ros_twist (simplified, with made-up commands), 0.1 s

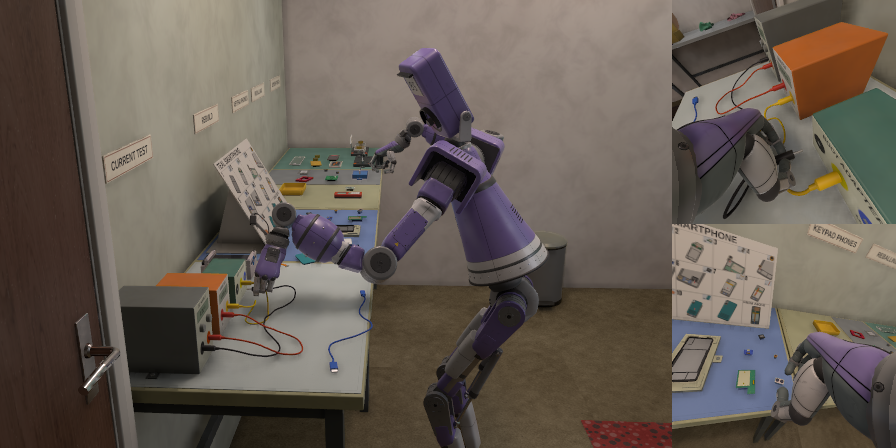R 431 -389 1101, 5 29 -95, 98 -18 0, 12, tips 17 28 107, 17 66 108, 6 43 74, -10 40 66. L 486 540 968, 33 -9 -94, 29 -94 19, 2, tips 19 -34 106, 19 -57 108, 7 -45 64, -10 -42 58. Base. Camera -331 1984 1667, 36 -89 -29, -93 -37 -2

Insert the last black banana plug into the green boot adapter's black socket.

right_twist: {linear: {x: 0.000, y: 0.000, z: 0.000}, angular: {x: 0.00, y: 0.00, z: 0.00}}
right_gripper: {position: 0.011}
right_thumb: {thumb_x: 0.000, thumb_y: 0.000, thumb_z: 0.000}
right_index: {index_x: 0.000, index_y: 0.000, index_z: 0.000}
right_middle: {middle_x: 0.000, middle_y: 0.000, middle_z: 0.000}
right_ring: {ring_x: 0.000, ring_y: 0.000, ring_z: 0.000}
left_twist: {linear: {x: 0.048, y: 0.016, z: -0.005}, angular: {x: -0.01, y: 0.08, z: 0.14}}
left_gripper: {position: 0.000}
left_thumb: {thumb_x: 0.000, thumb_y: 0.000, thumb_z: 0.000}
left_index: {index_x: 0.000, index_y: 0.000, index_z: 0.000}
left_middle: {middle_x: 0.000, middle_y: 0.000, middle_z: 0.000}
left_ring: {ring_x: 0.000, ring_y: 0.000, ring_z: 0.000}
cmd_vel: {linear: {x: 0.000, y: 0.000}, angular: {z: 0.00}}
